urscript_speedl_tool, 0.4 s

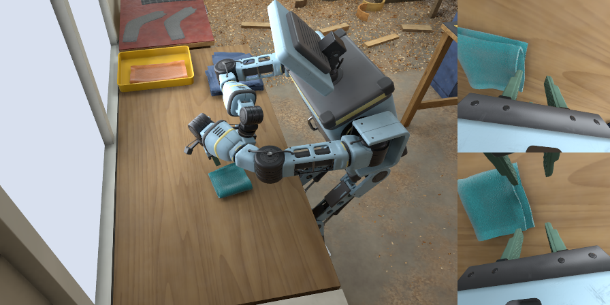R 41 1136 987, -20 98 -8, -34 1 94, 44. L -55 1138 969, 23 97 8, -34 0 94, 44. Base. Camera 1198, 0 75 66, 100 0 0

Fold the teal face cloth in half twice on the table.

speedl(in_tool([-0.050, -0.009, -0.017, 0.00, 0.07, 0.00]), a=5) # right
rq_move(147) # right
speedl(in_tool([-0.048, -0.044, 0.017, 0.32, 0.12, -0.08]), a=5) # left
rq_move(154) # left
set_base([0.000, 0.000, 0.000])
